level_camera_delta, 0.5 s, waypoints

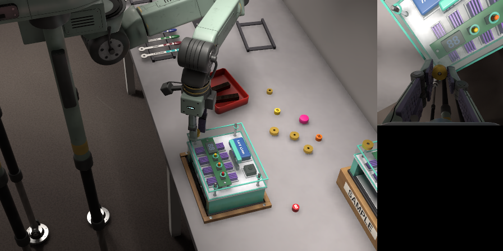R 20 1010 933, 0 100 0, -29 0 -96, 23. Base. Camera 1135, 0 73 68, 100 0 0

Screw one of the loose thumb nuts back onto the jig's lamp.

R499500501500626500490
